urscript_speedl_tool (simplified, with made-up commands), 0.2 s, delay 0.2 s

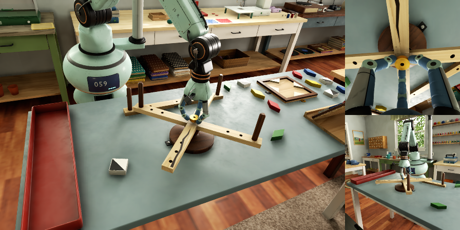R 109 491 686, 0 100 0, -55 0 84, 30, tips 0 -24 147, 20 12 147, -20 10 147. Base. Camera 1371, 4 58 81, 100 -6 0

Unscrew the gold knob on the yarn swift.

speedl(in_tool([0.003, 0.002, -0.001, -0.01, -0.01, 1.90]), a=5)
rq_move(184)
set_thumb([0.000, 0.000, 0.000])
set_index([0.000, 0.000, 0.000])
set_middle([-0.012, 0.007, -0.001])
set_base([0.000, 0.000, 0.00])
